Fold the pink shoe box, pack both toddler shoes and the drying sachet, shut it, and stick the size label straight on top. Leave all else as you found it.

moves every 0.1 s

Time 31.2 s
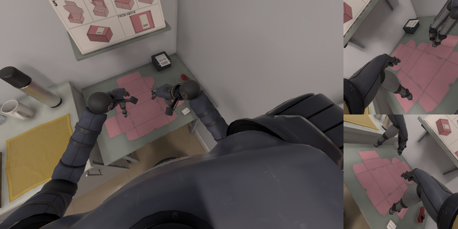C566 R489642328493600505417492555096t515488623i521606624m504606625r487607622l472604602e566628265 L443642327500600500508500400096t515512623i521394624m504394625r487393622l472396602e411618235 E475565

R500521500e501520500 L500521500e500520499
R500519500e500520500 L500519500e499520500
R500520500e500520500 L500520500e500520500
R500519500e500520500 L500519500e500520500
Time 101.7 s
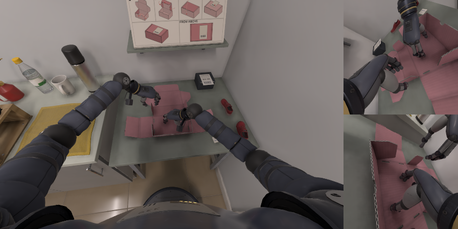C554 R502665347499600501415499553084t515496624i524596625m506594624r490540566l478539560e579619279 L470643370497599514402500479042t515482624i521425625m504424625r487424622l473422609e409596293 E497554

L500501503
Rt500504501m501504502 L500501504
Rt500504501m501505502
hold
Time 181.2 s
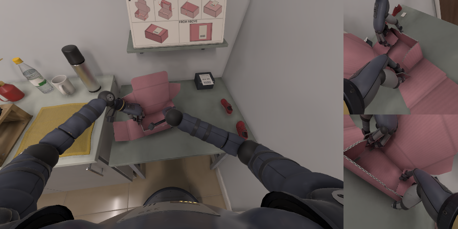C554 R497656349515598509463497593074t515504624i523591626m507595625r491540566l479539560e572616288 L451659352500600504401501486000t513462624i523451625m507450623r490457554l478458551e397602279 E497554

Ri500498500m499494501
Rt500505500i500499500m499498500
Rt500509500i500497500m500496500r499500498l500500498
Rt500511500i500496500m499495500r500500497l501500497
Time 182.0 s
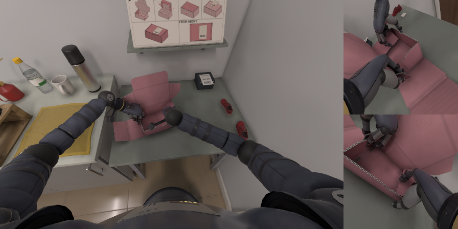C554 R497656349515598509463497593068t515506624i523588625m507590625r490540566l479539560e572616288 L451659352500600504401501486000t513462623i523452625m505450623r490457554l478458551e397602279 E497554

hold
hold
hold
Rm499497500
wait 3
Rm499497500
hold
Rm499496499
hold
hold
R500502504498500499500t500501500m500498500
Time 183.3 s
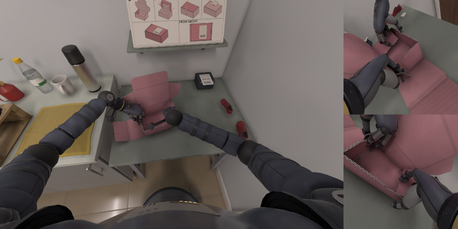C554 R497656349515598509463497593067t515505624i523588625m506588625r490540566l479539560e572616288 L451659352500600504401501486000t513462623i523452625m505450623r490457554l478458551e397602279 E497554

R499502504497499498500t500502500i500498500
R499501505497499498500t500505500m500497500r500500499l500500499
R499501505498499498500t500512500i500495500m500495500r500500497l500500497
R499501505498499498500t501519499i500491500m500490500l501500497
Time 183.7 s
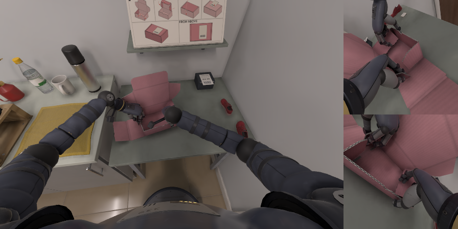C554 R497655349518598506462501592056t515513624i523584625m507584625r490540564l478539558e571615290 L451659352500600504401501486000t513462623i523451625m505450623r490457554l478458551e397602279 E497554

R499501505497499498500i500491499m499490499r500500497l501501497
R499500506497499498500t500506499i500496500m499495500r500500497l501501498
R498500506498499498500i500499500m500498500l500500498
R497500506498499498500t501500500i500501500m500500501r500500499l501500500
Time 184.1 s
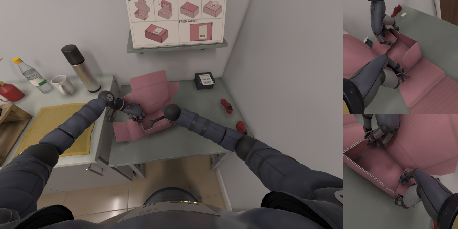C554 R497655350521598504460505592045t514517624i523578625m506577624r490540561l479540555e569614291 L451659352500600504401501486000t513462623i523451625m505450623r490457554l478458551e397602279 E497554

R497500505497499498500t501499500i500501500m500502501r500500502l500500502
R498500505497499498500t501497500i500502500m500504501r500501504l500500503
R499501505498499498500
R499501505t500498500m500504501r500500502l500500502
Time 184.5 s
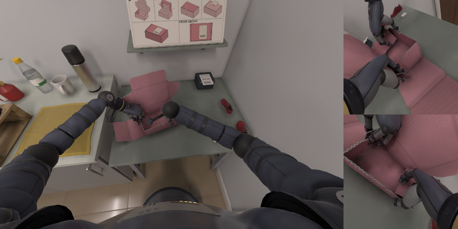C554 R497654351524597501459509591051t515513624i523580625m506579625r490541565l479540558e568612293 L451659352500600504401501486000t513462623i523451625m505450623r490457554l478458551e397602279 E497554

R499502504499500499500r500500502
Rl500499501
Rt500501500
hold
Rm500502500
hold
Rt499502500
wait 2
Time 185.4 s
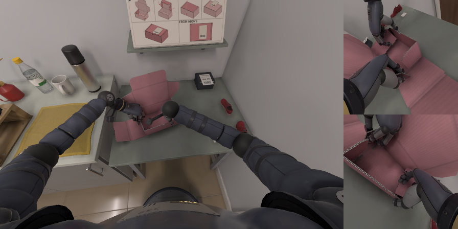C554 R497654351524597501459509591052t515513624i523580625m507581625r490540566l479539559e567612293 L451659352500600504401501486000t513462623i523452625m505450623r490457554l478458551e397602279 E497554

R497500500505498505500 L497519499
R495498498511497509500m499501501 L497521499
R495498497511497510500 L497522499
R495499499509497508500t501500500 L497523499
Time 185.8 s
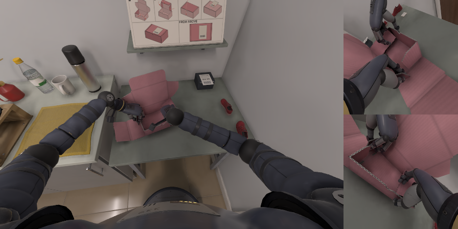C554 R495652350512598516455491589052t514514624i523580625m506582626r490540566l479539559e573615289 L451660353500600504401501486000t513463623i523452625m505450623r490457554l478458551e397602280 E497554

R495501504505499505500 L497524499
R496502508m500499499
R496502510500500500500m501499499
R496503510
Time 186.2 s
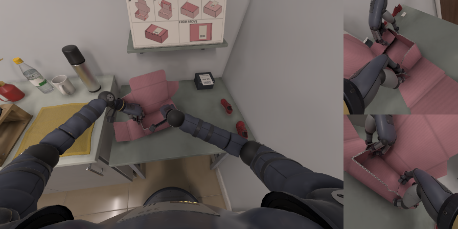C554 R493652351509598520455486588052t515512624i523580625m506581625r490540566l479539559e574616288 L451660353500600504401501486000t513463623i523452625m505450623r490457554l478458551e397602280 E497554

R497503508
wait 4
Rt501502500
hold
R499504505
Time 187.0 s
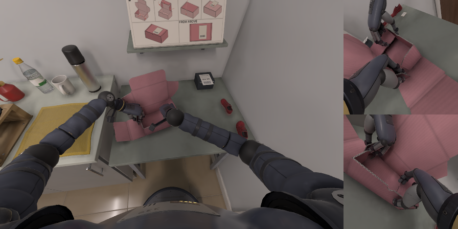C554 R493652352509598520455486588053t515512624i523580625m507581625r490540566l479539559e573615288 L451660353500600504401501486000t513463623i523452625m505450623r490457554l478458551e397602280 E497554

R498505507
R498506507
R499505506t500503500
Rm499500501 L496524499
